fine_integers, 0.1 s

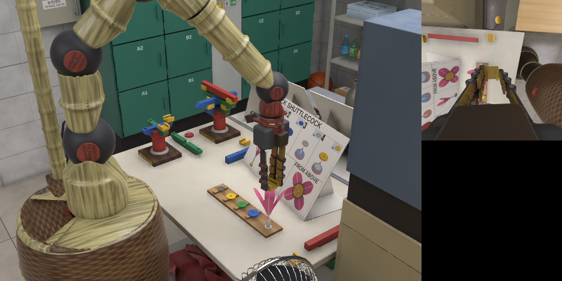R 481 -141 238, 1 0 -100, -97 -23 -1, 33. Base. Camera -177 -1082 983, 40 79 -47, 88 -47 -3
48132,-14051,23833,-24576,19534,-151,3307,0,0,0

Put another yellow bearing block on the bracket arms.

47633,-11157,28199,-25714,18081,83,2462,23,-15,-1
